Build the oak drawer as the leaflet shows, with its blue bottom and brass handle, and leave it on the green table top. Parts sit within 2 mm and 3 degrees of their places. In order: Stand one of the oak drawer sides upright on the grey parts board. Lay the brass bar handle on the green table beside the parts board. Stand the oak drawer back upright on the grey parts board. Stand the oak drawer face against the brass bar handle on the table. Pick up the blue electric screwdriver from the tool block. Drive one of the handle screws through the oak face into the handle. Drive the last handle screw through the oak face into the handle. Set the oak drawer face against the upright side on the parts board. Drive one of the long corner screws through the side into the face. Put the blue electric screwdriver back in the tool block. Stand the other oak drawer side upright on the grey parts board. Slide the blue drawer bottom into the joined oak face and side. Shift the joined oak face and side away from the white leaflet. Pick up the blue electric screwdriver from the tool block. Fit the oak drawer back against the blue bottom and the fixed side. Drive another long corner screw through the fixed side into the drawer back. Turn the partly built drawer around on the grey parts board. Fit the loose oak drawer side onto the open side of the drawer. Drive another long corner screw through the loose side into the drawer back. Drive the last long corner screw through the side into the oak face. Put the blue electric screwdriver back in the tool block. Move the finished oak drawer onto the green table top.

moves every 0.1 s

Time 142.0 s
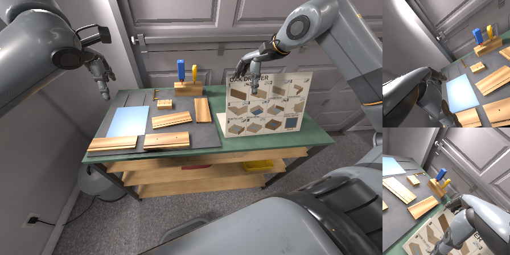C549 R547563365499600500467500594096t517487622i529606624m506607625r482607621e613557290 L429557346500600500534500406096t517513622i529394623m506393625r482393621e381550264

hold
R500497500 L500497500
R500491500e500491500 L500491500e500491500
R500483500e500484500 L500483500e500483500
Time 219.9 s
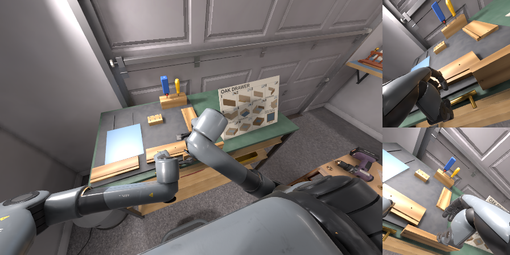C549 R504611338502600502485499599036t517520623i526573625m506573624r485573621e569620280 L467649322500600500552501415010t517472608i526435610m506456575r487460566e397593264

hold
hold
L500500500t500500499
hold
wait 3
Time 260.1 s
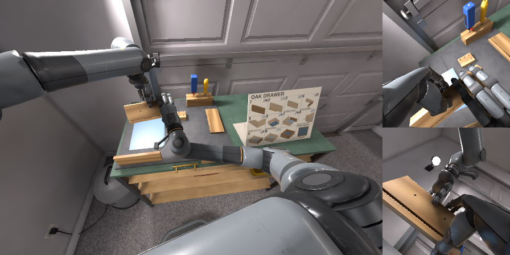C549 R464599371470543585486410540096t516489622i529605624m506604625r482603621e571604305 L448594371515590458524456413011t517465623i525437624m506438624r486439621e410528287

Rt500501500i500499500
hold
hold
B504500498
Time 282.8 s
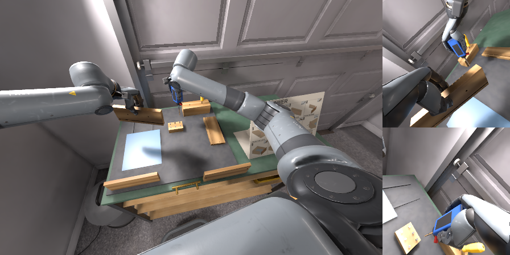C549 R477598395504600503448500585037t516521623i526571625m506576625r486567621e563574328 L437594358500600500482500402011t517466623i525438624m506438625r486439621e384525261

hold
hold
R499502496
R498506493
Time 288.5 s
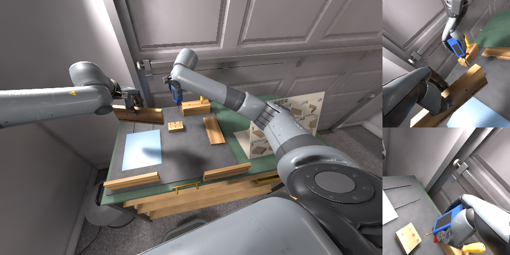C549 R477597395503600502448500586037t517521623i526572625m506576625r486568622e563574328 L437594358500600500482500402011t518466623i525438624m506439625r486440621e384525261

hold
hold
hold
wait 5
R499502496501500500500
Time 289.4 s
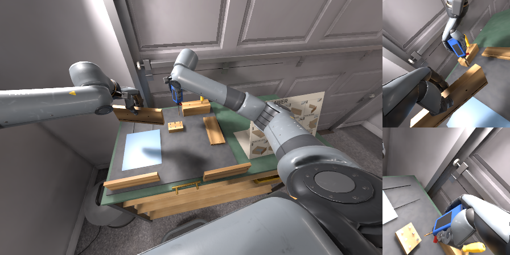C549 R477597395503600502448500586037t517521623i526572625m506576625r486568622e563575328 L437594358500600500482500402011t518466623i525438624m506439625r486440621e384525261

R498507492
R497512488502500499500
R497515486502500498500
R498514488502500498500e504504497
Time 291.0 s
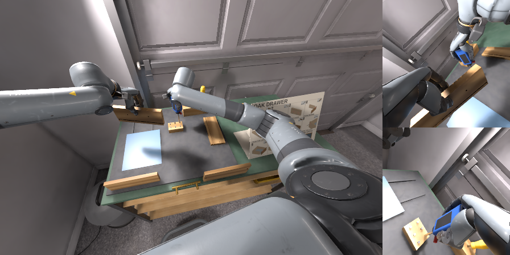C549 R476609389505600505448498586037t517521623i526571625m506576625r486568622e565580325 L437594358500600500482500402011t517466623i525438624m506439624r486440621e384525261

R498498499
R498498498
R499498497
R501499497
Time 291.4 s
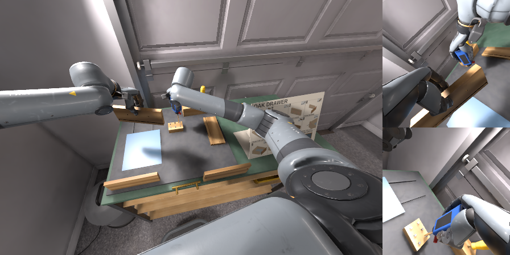C549 R475609389505600505448498586037t517521623i526572625m506576625r486568622e565580325 L437594358500600500482500402011t517466623i525438624m506439624r486440621e384525261

R502499497
R502498499
R501498500
hold
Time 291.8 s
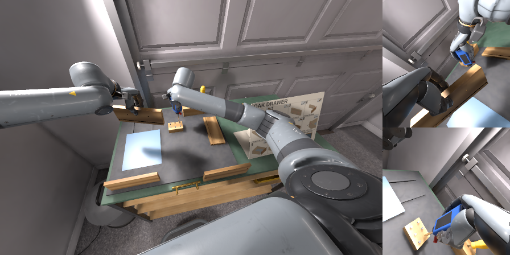C549 R476609389505600505448498586037t517521623i526572625m506576625r486568622e565580325 L437594358500600500482500402011t517466623i525438624m506439624r486440621e384525261

R500499500
hold
hold
hold
R500496499
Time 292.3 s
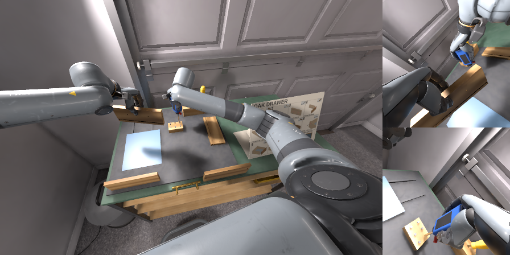C549 R476609389505600505448498586037t517521623i526572625m506576625r486568622e565580325 L437594358500600500482500402011t517466623i525438624m506439624r486440621e384525261

R500494499
R500489499
R500484499t505542483i498469489m500478491r499500499
R500477498
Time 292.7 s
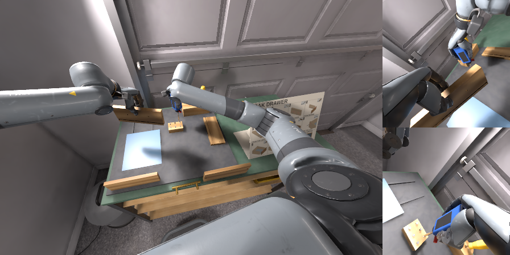C549 R475605389505600505448498586037t517521623i526571625m506576625r486568621e565579325 L437594358500600500482500402011t517466623i525438624m506439624r486440621e384525261

R501471497
R502463494
R502461491
R501466491
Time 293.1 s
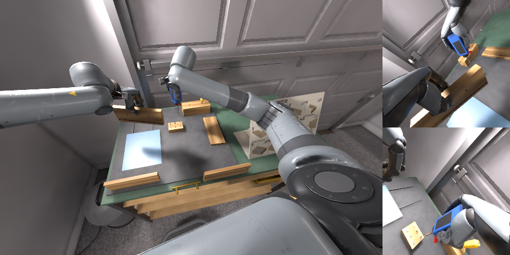C549 R476590386505600505448498585037t517521623i526571625m506576625r486568621e565574327 L437594358500600500482500402011t517466623i525438624m506439624r486440621e384525261

R501476493
R500487496
hold
hold
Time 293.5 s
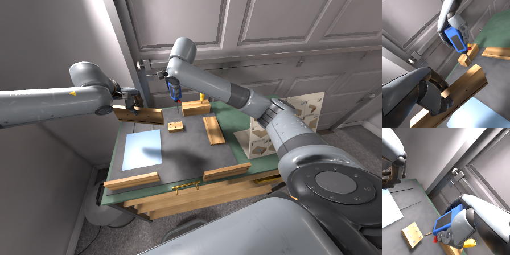C549 R476586385505600505448498585037t517521623i526571625m506576625r486568621e564572328 L437594359500600500482500402011t517466623i525438624m506439624r486440621e384525261

hold
R501500501
R501503503
R501507507r499500500
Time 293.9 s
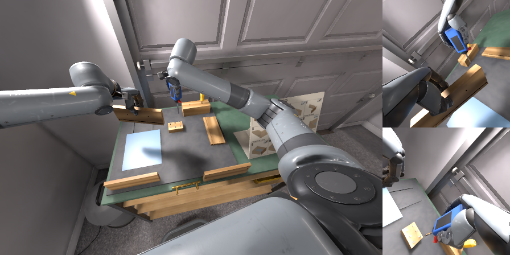C549 R476587386505600505448498585037t517521623i526571625m506576625r486568621e564572328 L437594359500600500482500402011t517466623i525438624m506439624r486440621e384525261

R501511510499500501500r499500501
R501514512r499500501e500502499
R501515513r499499500e499501500
R501513512500500501500
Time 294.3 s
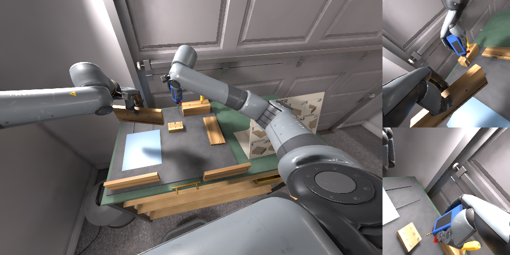C549 R477593391504600504448499586037t517521623i526571625m506576625r486568622e564573328 L437594358500600500482500402011t517466623i525438624m506439624r486440621e384525261

R501512509
R501508507r499500500
R500505505
hold
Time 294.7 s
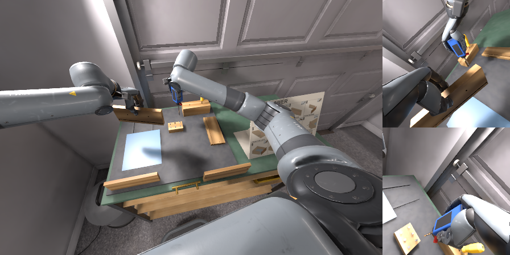C549 R477598395503600504448499585037t517521623i526571625m506576625r486568621e563574328 L437594358500600500482500402011t517466623i525438624m506439624r486440621e384525261

hold
hold
R501498499
hold
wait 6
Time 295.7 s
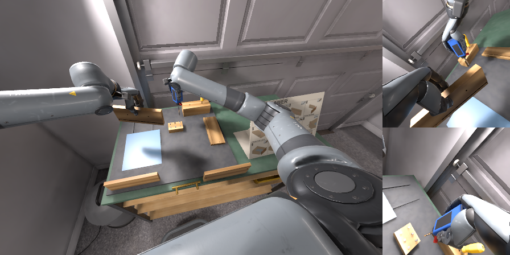C549 R477598395503600504448498585037t517521623i526571625m506576625r486568621e563574328 L437594358500600500482500402011t517466623i525438624m506439624r486440621e384525261

R499502496
R498506492501500499500
R496511487502500499500
R495513485502500498500r499500500
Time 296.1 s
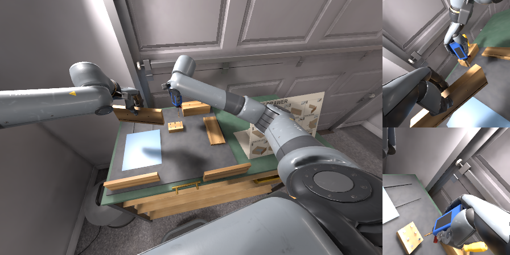C549 R476601392504600505448498586037t517521623i526571625m506576625r486568621e564576327 L437594358500600500482500402011t517466623i525438624m506439624r486440621e384525261

R496515487
R498512492501500499500r499500500
R499511495r499500500
R500508498r499500500
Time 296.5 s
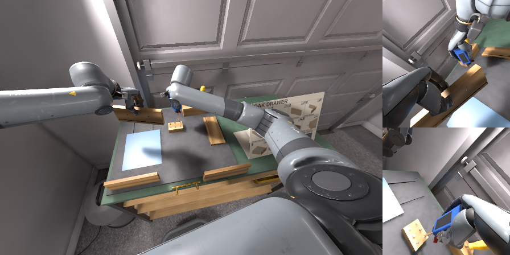C549 R475607389506600507448498586037t517521623i526571625m506576625r486568621e564579326 L437594358500600500482500402011t517466623i525438624m506439624r486440621e384525261

R500505499r499500500
R500503499r499500500
R500502500r499500500
Rr499500500
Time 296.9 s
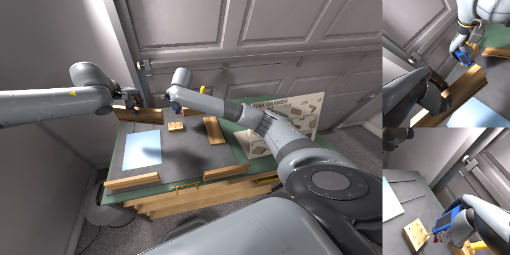C549 R475609389506600506448498586037t517521623i526571625m506576625r486568621e564580325 L437594358500600500482500402011t517466623i525438624m506439624r486440621e384525261

Rr499500500
R500498500r499500500
R499498499r499500500 Lt504460478m500514493r500507497
R498498498r499500500
R499498497i498469488r499500500
R501498497r499500500
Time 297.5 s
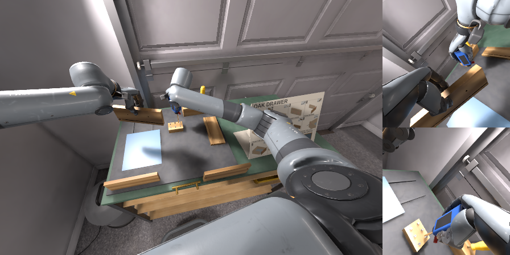C549 R474609389506600506448498585037t517521623i526571625m506576625r486568621e564580325 L437594358500600500482500402011t517466623i525438624m506439624r486440621e384525261

R503499498r499500500
R503499499r499500500
R502498500r499500500
R501498501r499500500
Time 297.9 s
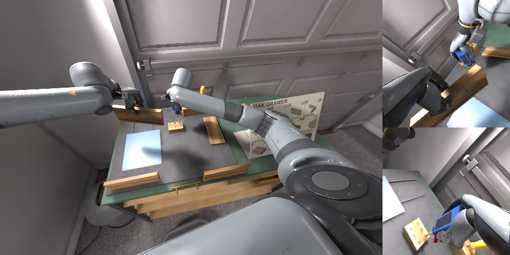C549 R475609388506600506448498586037t517521623i526571625m506576625r486568621e565581325 L437594358500600500482500402011t517466623i525438624m506439624r486440621e384525261

R500498501r499500500
R499498500r499500500
Rr499500500
R499499498r499500500
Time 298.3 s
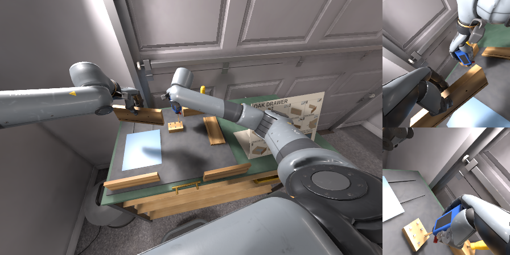C549 R475609389506600506448498586037t517521623i526571625m506576625r486568621e565580325 L437594358500600500482500402011t517466623i525438624m506439624r486440621e384525261

Rr499500500
Rr499500500
Rr499500500
Rr499500500
Rr499500500
R500496499r499500500
R500494499r499500500
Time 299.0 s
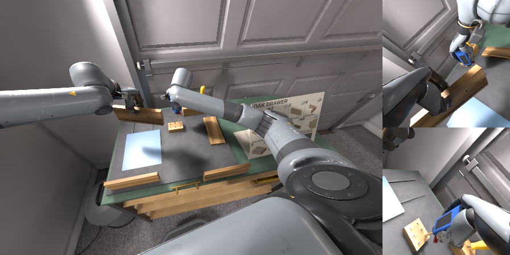C549 R475609389506600506448498586037t517521623i526571625m506576625r486568621e564580325 L437594358500600500482500402011t517466623i525438624m506439624r486440621e384525261

R500489500r499500500
R500484499r499500500
R500477498r499500500
R501471496r499500500 Lt506460479r500507497
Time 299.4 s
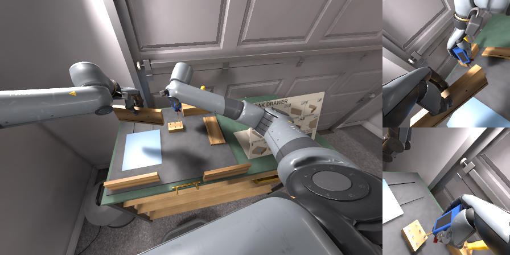C549 R475603389506600506448498586037t517521623i526571625m506576625r486568621e564578326 L437594358500600500482500402011t517466623i525438624m506439624r486440621e384525261

R502463493r499500500e501484506
R502461491r499500500e502484505
R502466492r499500500e500485505
R501476493r498500500 Lt506460478r500506498
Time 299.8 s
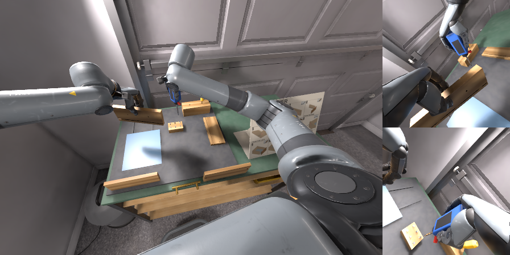C549 R475589386506600507448497585037t517521623i526571625m506576625r486568621e564572328 L437594359500600500482500402011t517466623i525438624m506439624r486440621e384525261

R501487496r498500500
R500495499r498500500
Rt506542483r498500500
Rr498500500
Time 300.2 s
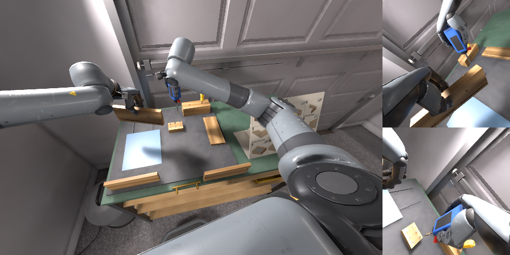C549 R475586385506600506448498585037t517521623i526571625m506576625r486568621e564571329 L437594358500600500482500402011t517466623i525438624m506439624r486440621e384525261

Rr498500500
R501500501r498500500
R501503503t505542483r498500500
R501508507500500501500r498500500
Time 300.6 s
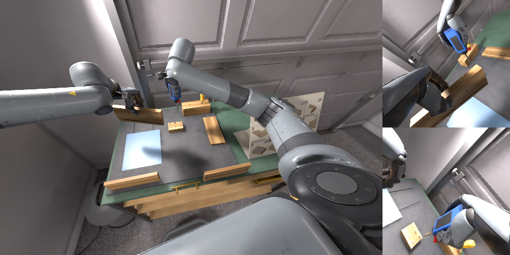C549 R476587386506600507448498585037t517521623i526571625m506576625r486568621e564571329 L437594359500600500482500402011t517466623i525438624m506439624r486440621e384525261

R501511510499500501500r498500500
R502514512499500501500r498500500
R502515513499500502500r498500500
R502514512r498500500
